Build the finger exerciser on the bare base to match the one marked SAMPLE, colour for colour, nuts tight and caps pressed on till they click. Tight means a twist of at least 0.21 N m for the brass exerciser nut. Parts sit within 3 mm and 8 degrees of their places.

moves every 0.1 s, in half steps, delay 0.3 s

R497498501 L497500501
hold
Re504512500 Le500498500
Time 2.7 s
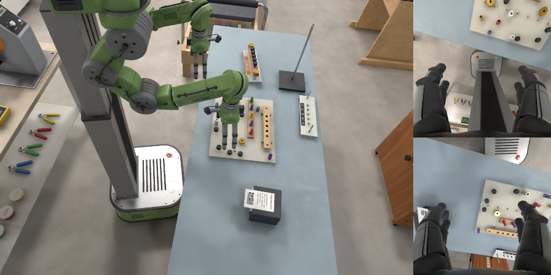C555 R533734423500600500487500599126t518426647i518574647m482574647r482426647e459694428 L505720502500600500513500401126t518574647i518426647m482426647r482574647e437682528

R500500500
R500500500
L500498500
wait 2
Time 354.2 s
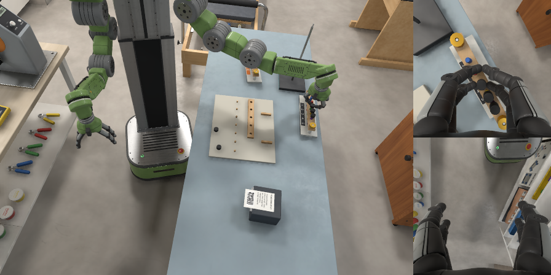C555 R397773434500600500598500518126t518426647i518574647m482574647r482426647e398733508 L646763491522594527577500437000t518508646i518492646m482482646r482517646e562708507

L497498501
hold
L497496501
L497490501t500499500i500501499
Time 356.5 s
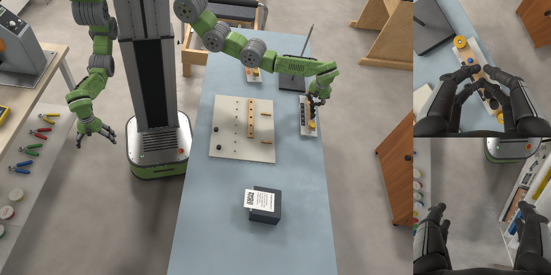C555 R397773434500600500598500518126t518426647i518574647m482574647r482426647e398733508 L645759491522594527577500437000t518507647i518491647m482493647r482508647e562707507

L497520501t500496498i500505497m500507497r500493497
L495524502t500496498i500506497m500507497r500493497
L496528502r500493497
Li500506498
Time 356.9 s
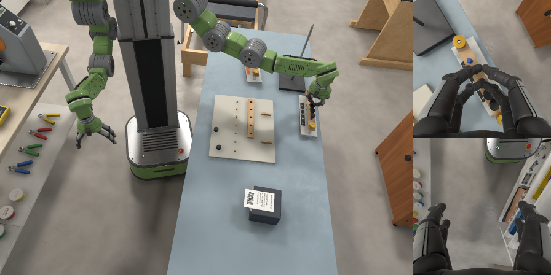C555 R397773434500600500598500518126t518426647i518574647m482574647r482426647e398733508 L646760491522594527578500437000t518505646i518494647m482494647r482506647e562708507

Li500505498m500506498r500494498
hold
Lm500506498r500494498
Lt500497499
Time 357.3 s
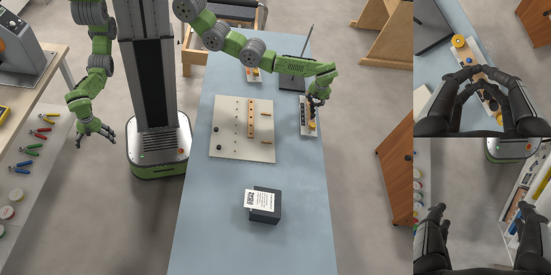C555 R397773434500600500598500518126t518426647i518574647m482574647r482426647e398733508 L646761491523594526577499437000t518505646i518493647m482494646r482506647e563708507

Lm500505498r500495498
L495514504
L495500504t500497498
L488482498502502501500t500500499i500501499m500501499r500499499
L475464491500504500500t500509500i500493500m500492500r500509500
L447466479501510498500t500516500i500484500m500483500r500517500
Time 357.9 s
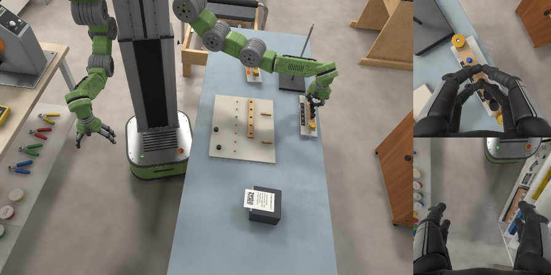C555 R397773434500600500598500518126t518426647i518574647m482574647r482426647e398733508 L645761491522594526577500437000t518506647i518493647m482494646r482506646e562708507

L417488467500514500500t500516500i500484500m500482500r500518500
L400508457502516501500m500488501r500512501
L400514453502518501500
L402516454501518503500
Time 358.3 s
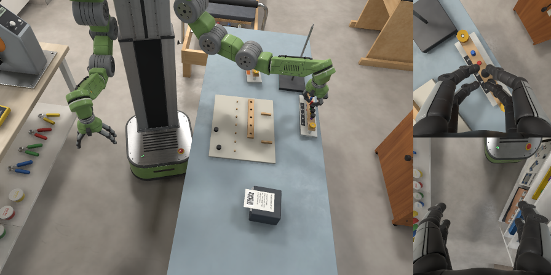C555 R398772434500600500598500518126t518426647i518574647m482574647r482426647e398733508 L638756487524594525574499433016t518517647i518484647m482484646r482516646e558711507

L402516454501518503500
L402516454502518501500
L399514455501518503500r500499499
L399514455501518503500t500499500i500501500m500501499
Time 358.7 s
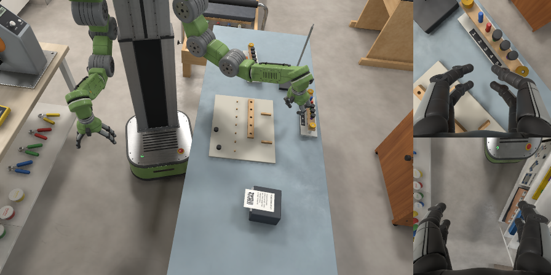C555 R397773434500600500598500518126t518426647i518574647m482574647r482426647e398733508 L617759477527594522564499423031t518524646i518476646m482476647r482524647e542721507

L402514454500518500500m500501500r500499500
L402514454499516502500
L401514456501516503500
L402516454501518503500
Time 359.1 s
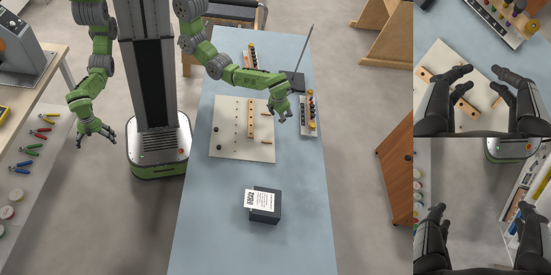C555 R397773434500600500598500518126t518426647i518574647m482574647r482426647e398733508 L596762467530594518553500415031t518523646i518477646m482476647r482523646e528728508

L402516454499518502500
L402514454499518502500
L402514454500518500500
L404514455500518500500
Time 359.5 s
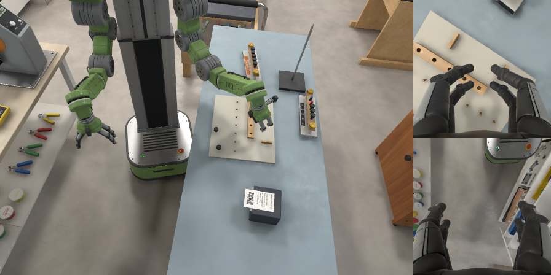C555 R397773434500600500598500518126t518426647i518574647m482574647r482426647e398733508 L573766456532594513540500408030t518523646i518477646m482477647r482523647e514732509

L403514457501518503500
L403514457501518503500
L407514457499518502500
L424512464499514502500
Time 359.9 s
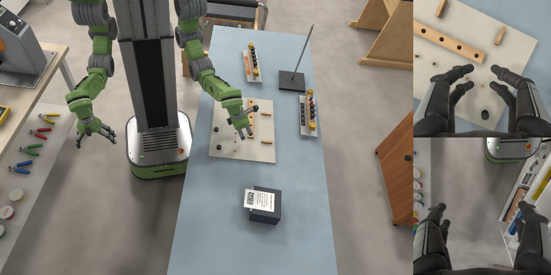C555 R397773434500600500598500518126t518426647i518574647m482574647r482426647e398733508 L555768447534594510529500404030t518523646i518477646m482477647r482523647e508734509

L443508475499510502500
L467504486499506502500
hold
hold
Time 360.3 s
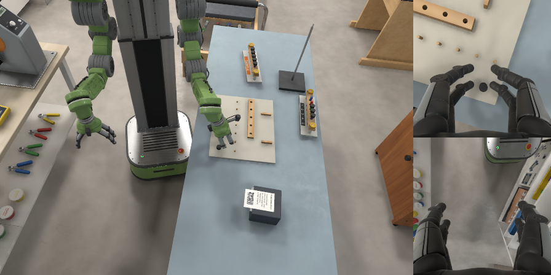C555 R397773434500600500598500518126t518426647i518574647m482574647r482426647e398733508 L535772438534594506517500401030t518523646i518477646m482477647r482523647e501735507

hold
hold
hold
hold
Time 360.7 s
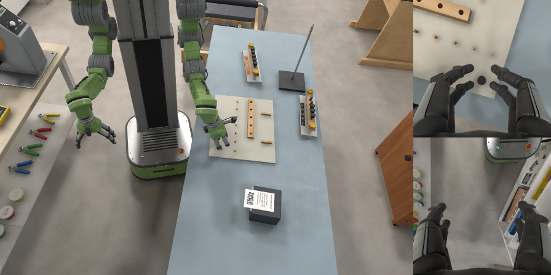C555 R397773434500600500598500518126t518426647i518574647m482574647r482426647e398733508 L534772437534594506516500401030t518523646i518477646m482477647r482523647e500735506

hold
hold
L501500503
L503500502
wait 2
L499518502
L498534503
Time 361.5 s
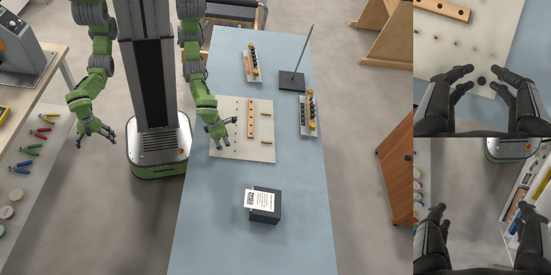C555 R397773434500600500598500518126t518426647i518574647m482574647r482426647e398733508 L534772437534594506516500401030t518523646i518477646m482477647r482523647e501735506

L499534502
L501526503
L499514502
hold
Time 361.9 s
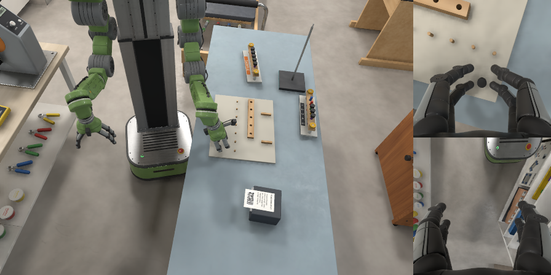C555 R397773434500600500598500518126t518426647i518574647m482574647r482426647e398733508 L534777437534594506516500401030t518523646i518477646m482477647r482523647e501737507

hold
Lt500498500i500502500m500503500r500497500
Lt500496500i500504500m500506500r500495500
Li500504500r500495500
Lt500496501i500504501m500506500r500494500
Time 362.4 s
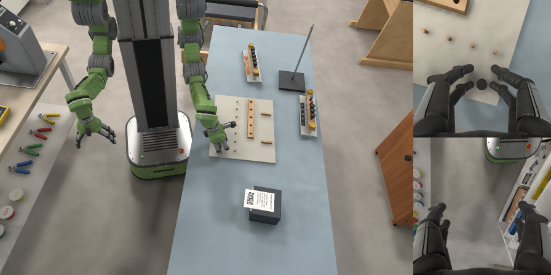C555 R397773434500600500598500518126t518426647i518574647m482574647r482426647e398733508 L534780437534594506516500401030t518523646i518477646m482477647r482523647e500739508

Lt500496501i500504501m500506500r500494500
Lt500495500i500505500m500501500r500499500
Lt500494499i500506499
Lt500494499i500506499
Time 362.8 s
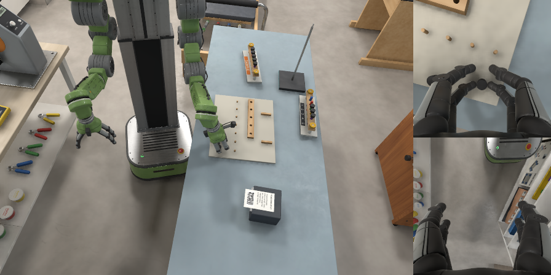C555 R397773434500600500598500518126t518426647i518574647m482574647r482426647e398733508 L534780437534594506516500401022t518519646i518481647m482482647r482518647e500739508

Lt500495500i500506500m500501499
Lt500496500i500505500
Lt500496500i500505500
Lt500496500i500505500
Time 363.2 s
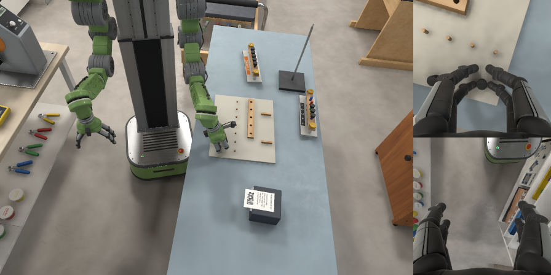C555 R397773434500600500598500518126t518426647i518574647m482574647r482426647e398733508 L534780437534594506516500401009t518512646i518487647m482482647r482518647e500739508

Lt500498500i500503500r500498499
Lt500498499i500505498m500507498r500492498
Lt500493496i500511494m500514495r500485495
Lt500489493i500518489m500521491r500479491
